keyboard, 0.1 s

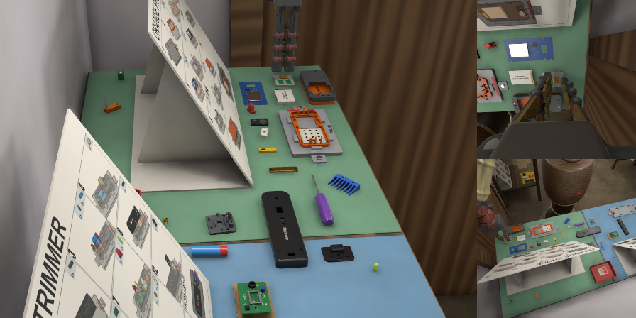R 100 568 1286, 1 100 0, -10 1 100, 20. Base. Camera 1418, 1 53 85, 100 -2 0

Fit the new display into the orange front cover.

> f7 s1 q1
